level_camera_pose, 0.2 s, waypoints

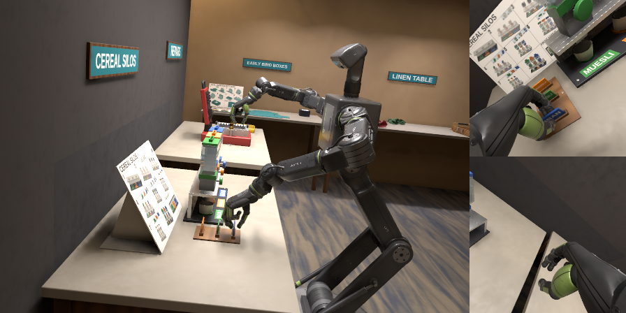R 53 311 2168, 1 100 0, -100 1 8, 22, tips 15 28 124, 24 65 125, 6 66 125, -10 40 66, -22 39 60. L 59 558 1390, 0 100 0, 100 0 -3, 12, tips 15 -34 123, 23 -61 125, 6 -61 125, -10 -40 66, -22 -39 59. Base. Camera 605, 2 22 97, 99 -10 0
R513578792501600500400501508022t500500500i500500500m500500500r500500500l500500500 L515639598500600500600500497012t500500500i500500500m500500500r500500500l500500500 B500500500

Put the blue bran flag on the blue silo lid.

Rm500501499 L515640598500600500600500497011t500499500i500501499m500501500
